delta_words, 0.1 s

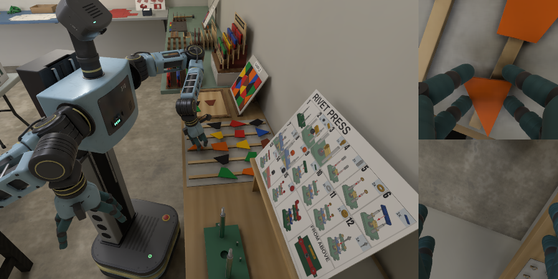R -281 518 318, -1 100 0, 86 0 50, 112, tips 19 -66 131, 19 66 131, -19 66 131, -19 -66 131. L -48 715 850, 20 97 12, 50 0 -87, 25, tips 18 20 131, 19 -21 131, -19 -25 131, -19 24 132. Base. Camera 747, 0 63 78, 100 0 0

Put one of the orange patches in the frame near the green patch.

R right 0 tipaway 0r500500500 L right 4 up 18 away 42 ccw 14 close 1t500500500i500500500m500502499r500497500 B500500500
